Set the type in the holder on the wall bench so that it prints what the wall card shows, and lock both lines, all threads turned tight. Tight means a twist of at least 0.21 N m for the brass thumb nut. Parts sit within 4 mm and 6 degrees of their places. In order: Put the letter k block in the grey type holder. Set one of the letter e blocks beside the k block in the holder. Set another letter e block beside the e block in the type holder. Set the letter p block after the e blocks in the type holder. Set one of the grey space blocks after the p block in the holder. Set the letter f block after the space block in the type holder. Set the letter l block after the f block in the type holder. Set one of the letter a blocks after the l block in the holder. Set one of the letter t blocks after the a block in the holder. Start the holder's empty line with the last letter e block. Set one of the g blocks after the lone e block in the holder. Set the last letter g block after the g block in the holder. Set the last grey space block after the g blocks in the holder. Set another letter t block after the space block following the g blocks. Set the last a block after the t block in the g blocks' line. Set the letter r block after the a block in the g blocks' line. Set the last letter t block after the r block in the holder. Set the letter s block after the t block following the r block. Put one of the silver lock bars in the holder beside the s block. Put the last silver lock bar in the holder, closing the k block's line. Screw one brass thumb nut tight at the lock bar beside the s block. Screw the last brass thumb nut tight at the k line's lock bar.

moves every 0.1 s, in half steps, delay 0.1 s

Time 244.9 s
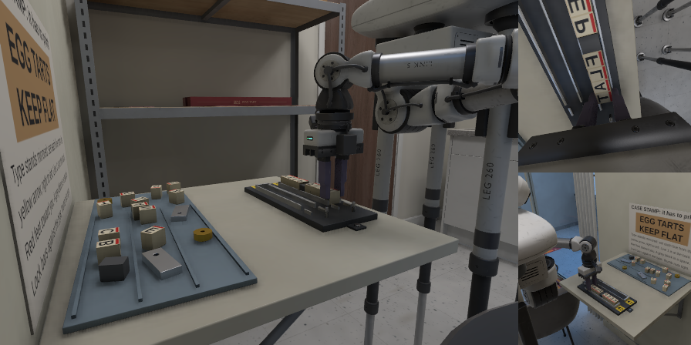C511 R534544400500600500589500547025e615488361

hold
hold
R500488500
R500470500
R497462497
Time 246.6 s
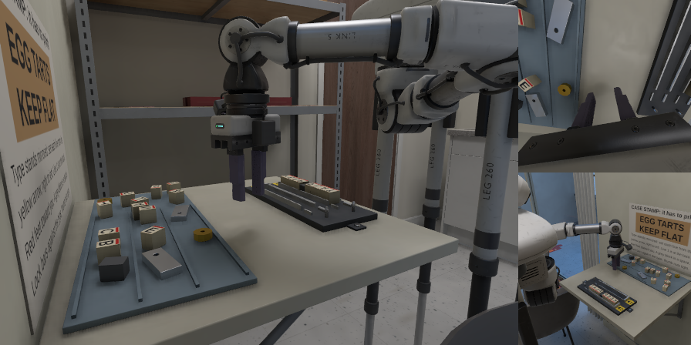C511 R491537373500600501565499576035e580482359

R388500430499470502500
R400504438499474502500
R419510450499480502500
R446514465498486501500
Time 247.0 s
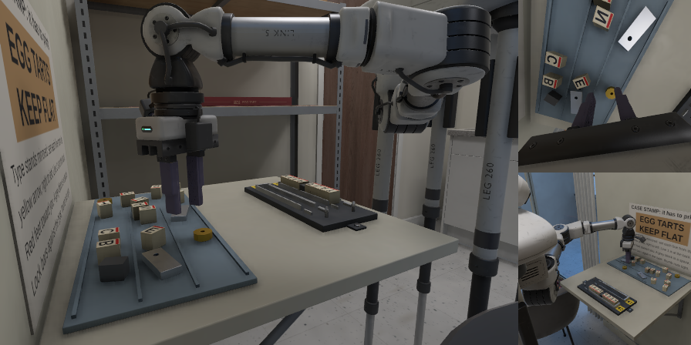C511 R469537359500600501549499587035e559484363

R470512480498492501500
R486510491
R495508496
hold
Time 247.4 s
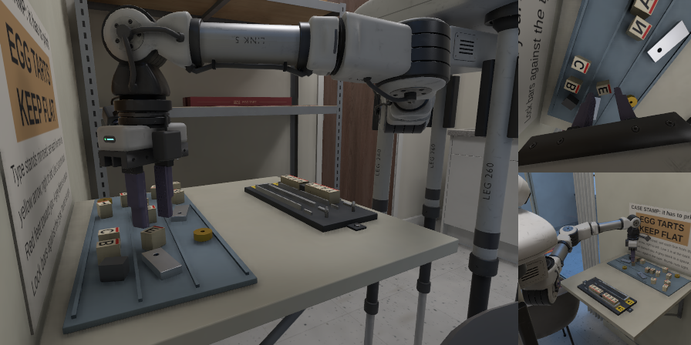C511 R461539354500600500543500590035e551486365

hold
R500500500
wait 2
R501514502
R501528502
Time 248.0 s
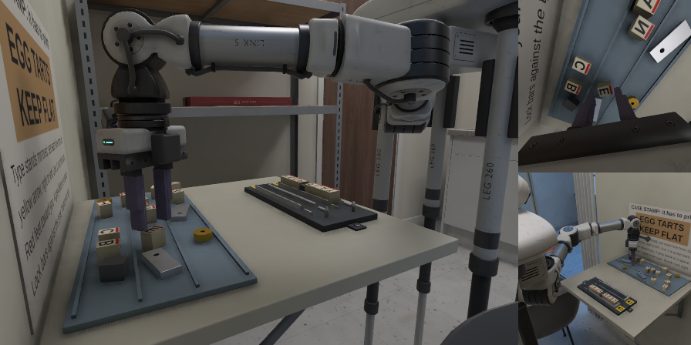C511 R461540354500600500543500590035e551486365

R502530501
R500522500500498500482
R500510500
R500504500
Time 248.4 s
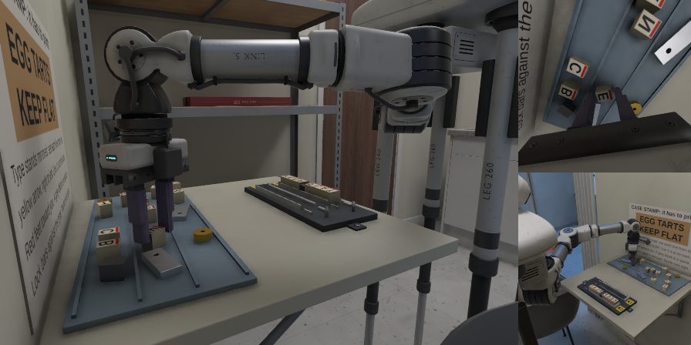C511 R461545354500600500543500590035e551488365

hold
hold
hold
R500496500
R500474500
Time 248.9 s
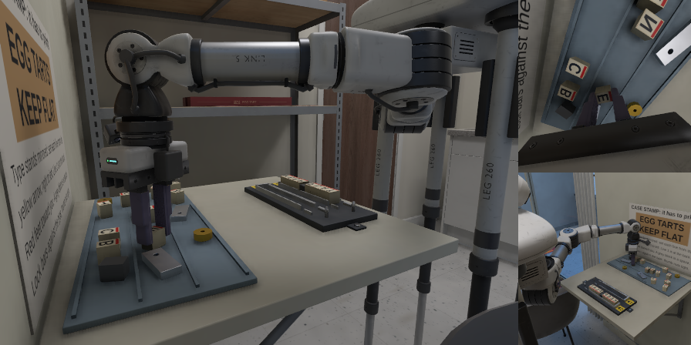C511 R461546354500600500542500591025e551488365

R499450502
R504448507500502500500
R509462517500506500500
R522478538500510500500
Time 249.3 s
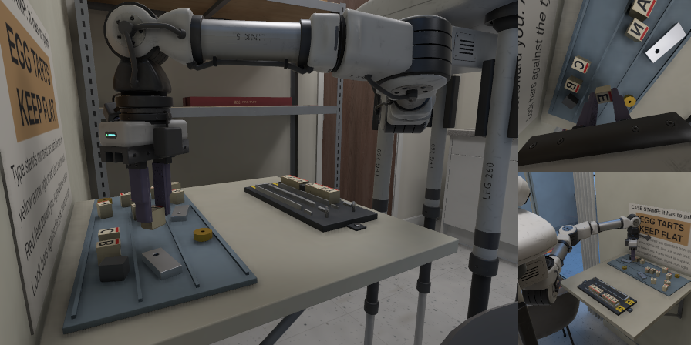C511 R462537355500600500543501590025e551485365

R536488561501516498500
R549494586501522498500
R556496603500526500500
R560500612502528501500
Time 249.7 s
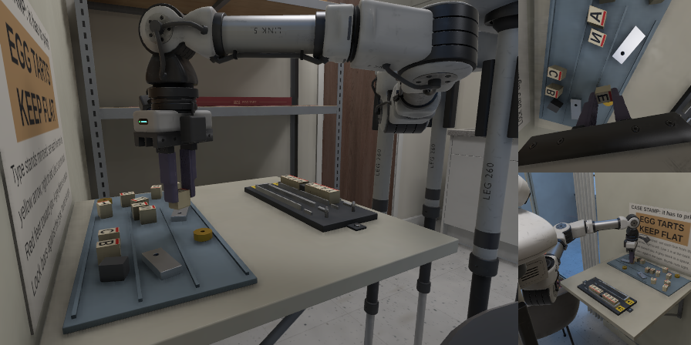C511 R470535369500600499554501584025e558482363

R562502613502528499500
R562502613502528499500
R562500613501528498500
R564500614501528498500
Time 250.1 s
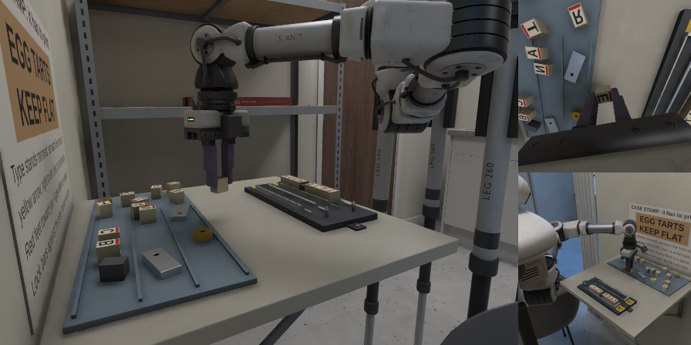C511 R482535392499600499570501572025e566479361

R561500615501528498500
R562502613502528499500
R560500610502528499500
R551502593502524499500
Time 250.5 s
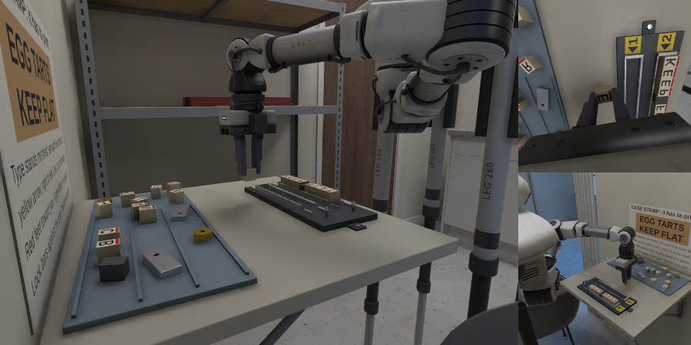C511 R494535415500600500582500557025e567477362

R537502570500518500500e480502504
R523506542500510500500
R512506522500506500500
R503508509
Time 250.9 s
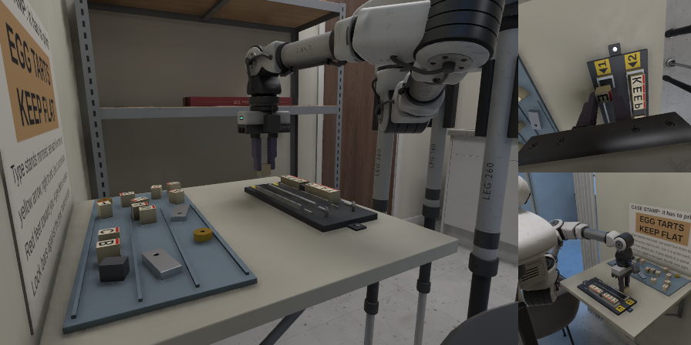C511 R501536428500600499588501547025e564477363

R501506502
R500504500
hold
hold
R501512498
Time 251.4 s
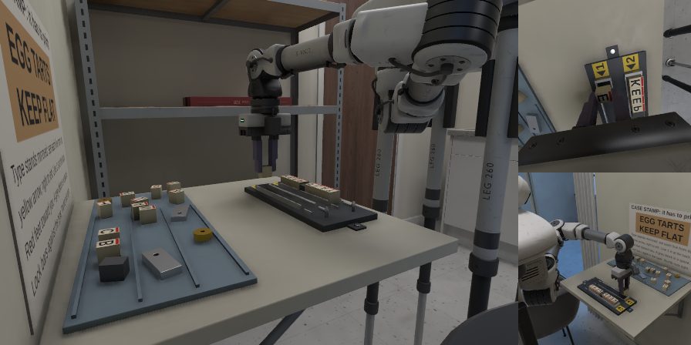C511 R502537428500600499588500547025e563477363

R501524496502500499500
R501530498
R498528499500500500500
R497522503
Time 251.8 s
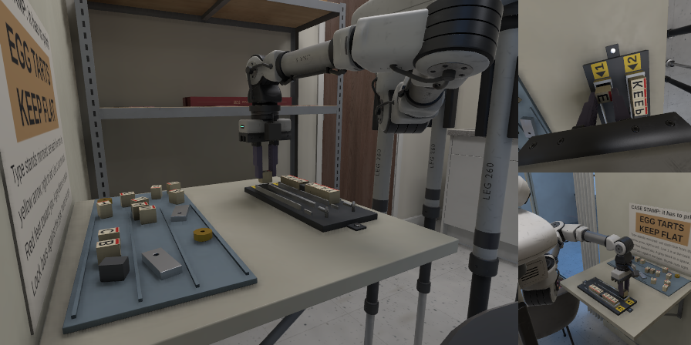C511 R502540428500600501588499547025e564480362

R499516504
R499510502
R499506502
hold
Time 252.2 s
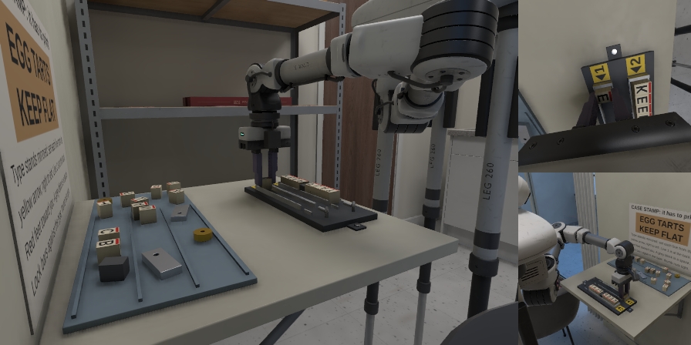C511 R502544428500600500589500547025e562481362

R499502502
hold
hold
R500500500
hold
hold
hold
R500500500500500500510
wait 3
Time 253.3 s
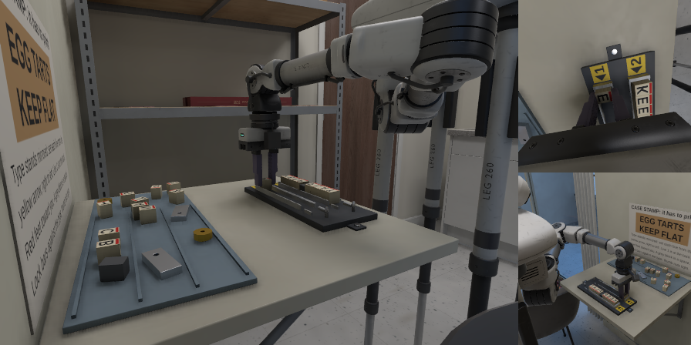C511 R502544428500600500589500546025e563481362

hold
hold
hold
R499484502
R499466502
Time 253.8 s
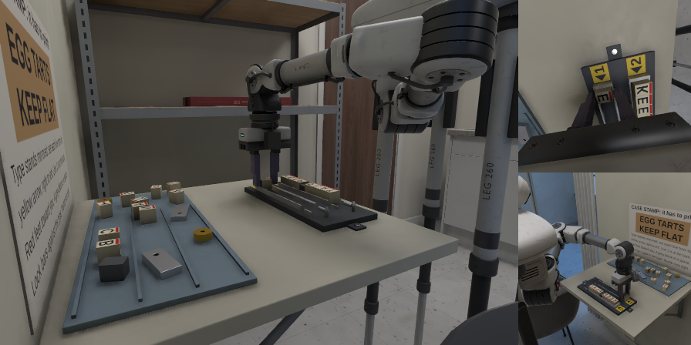C511 R502544428500600500589500547035e563481362

R494464500500504500500
R486474498500512500500
R466484496500530500500
R444490491500550500500
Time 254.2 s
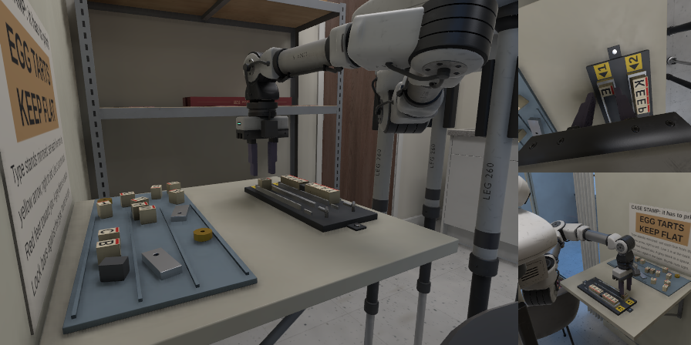C511 R499538428500600500591500541035e562479363

R418496487500572500500
R400500484500586500500
R392500484500594500500
R390500483499598502500
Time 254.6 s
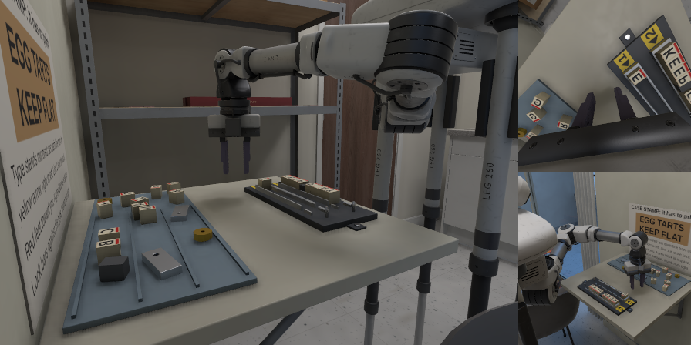C511 R482537425501600500600499490035e552483365

R388500483499600502500
R388500483499598502500
R388500483499598502500
R391502481499596502500
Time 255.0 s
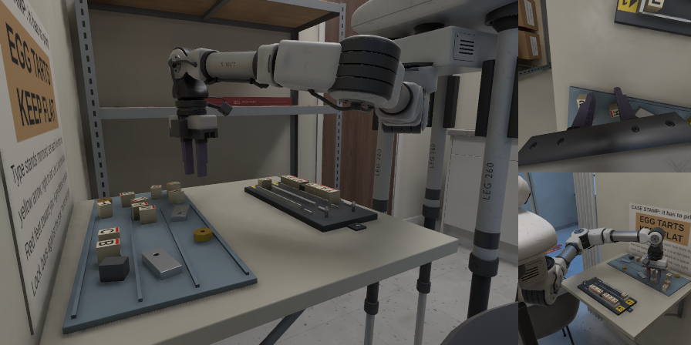C511 R460537422501600501570500429035e537488373

R407506484499584502500
R428512489499564504500
R454514492499540504500
R474510496498522501500
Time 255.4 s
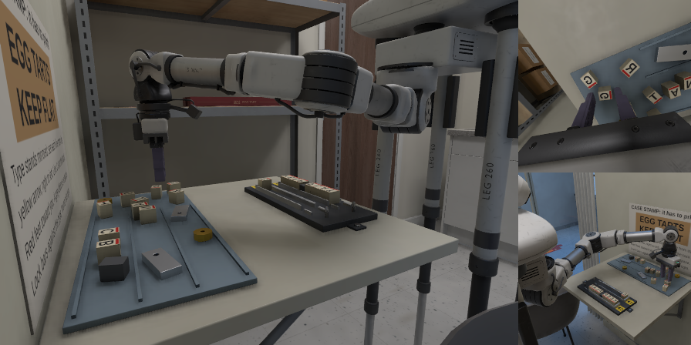C511 R442539419501600501524501403035e525491382

R490506499
R496506501499504502500
hold
R501502498
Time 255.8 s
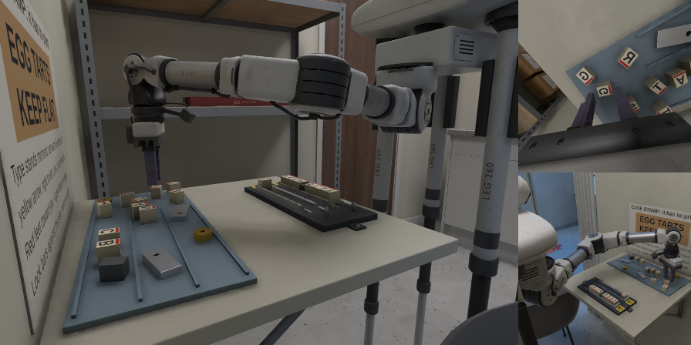C511 R440540419500600500517500401035e523492384

hold
R500500500
hold
R500510500500498500500
R502522501
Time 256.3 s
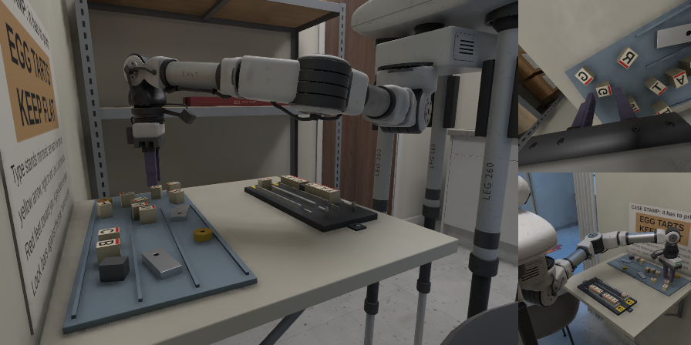C511 R440540418500600500517500401035e523492384

R502528501
R502522501500500500482
R500512500
R500506500
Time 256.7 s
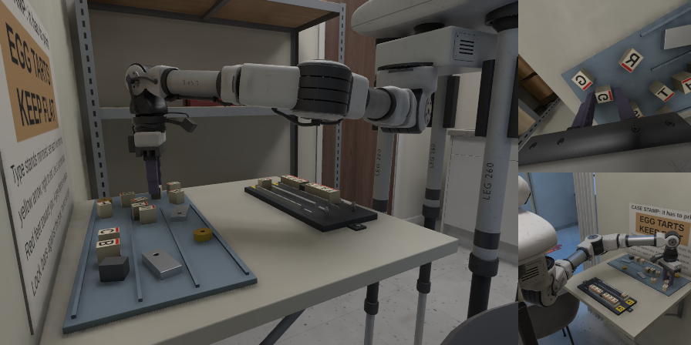C511 R441545419500600500518500402035e523494383

hold
R500500500
hold
R500498500
R500478500
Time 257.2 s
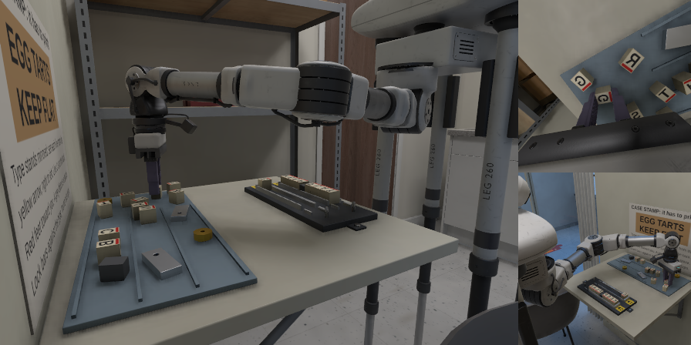C511 R441546418500600500518500402025e523495383

R500452500
R506446502500496500500
R514460502500488500500
R535478502500470500500
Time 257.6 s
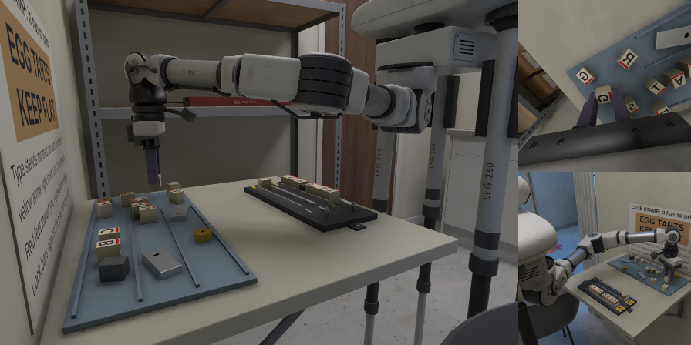C511 R441538419500600500519500402025e523491384

R558486503501450498500
R584492505501428498500
R604498509501414498500
R614500510501406498500
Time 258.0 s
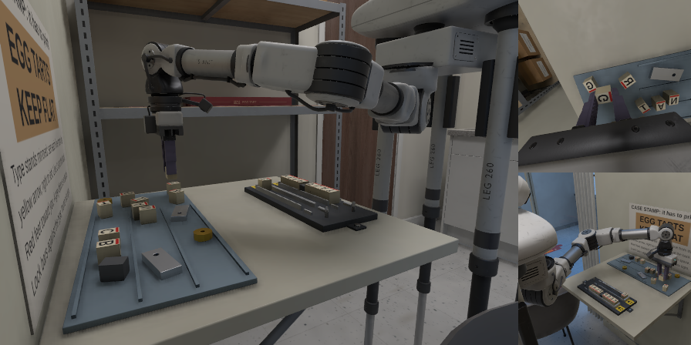C511 R452535419500600500549500413025e531488377

R617500508501402498500
R615500508501402498500
R616502510502402499500
R614500510502402499500
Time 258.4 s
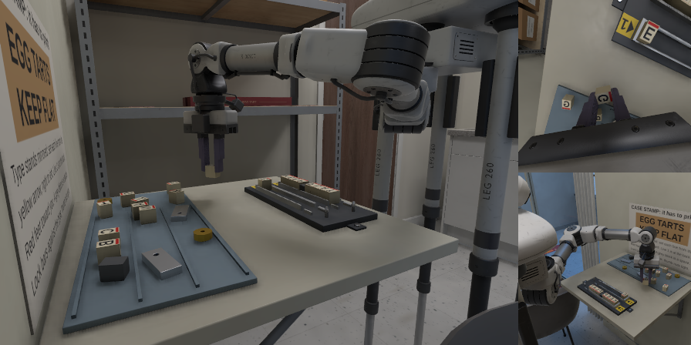C511 R475535421500600499593500463025e547484368

R615500508501402498500
R598502507501416498500e575478481
R575502506501436498500
R546504506502460499500
